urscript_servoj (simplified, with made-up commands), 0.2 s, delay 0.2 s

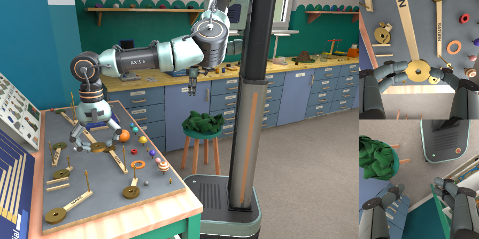R joints -46 4 130 1 -84 -80, 174 -253 47, 0 -4 -100, 13 99 -4, 59, tips 0 -39 146, 12 38 146, -12 38 146. L joints 2 55 75 55 -84 15, 407 593 117, 0 0 -100, -89 -45 0, 39, tips 0 28 130, 12 -28 131, -12 -28 130. Torso joints 798. Base. Camera 116 1198 477, 9 -92 -39, -100 -10 1
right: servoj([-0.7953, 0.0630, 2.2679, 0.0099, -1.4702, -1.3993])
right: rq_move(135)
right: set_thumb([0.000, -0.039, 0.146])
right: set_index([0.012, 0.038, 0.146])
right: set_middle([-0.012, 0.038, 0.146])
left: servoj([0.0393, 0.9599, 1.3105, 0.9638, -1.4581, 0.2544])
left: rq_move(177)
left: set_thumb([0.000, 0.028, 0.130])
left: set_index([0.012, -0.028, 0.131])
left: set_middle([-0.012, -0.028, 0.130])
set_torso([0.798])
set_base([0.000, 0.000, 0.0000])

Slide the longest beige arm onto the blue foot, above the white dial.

right: rq_move(134)
left: servoj([0.2096, 0.7743, 1.4092, 0.7592, -1.6579, 0.7501])
left: rq_move(207)
left: set_thumb([0.000, 0.010, 0.121])
left: set_index([0.012, -0.015, 0.125])
left: set_middle([-0.012, -0.015, 0.125])
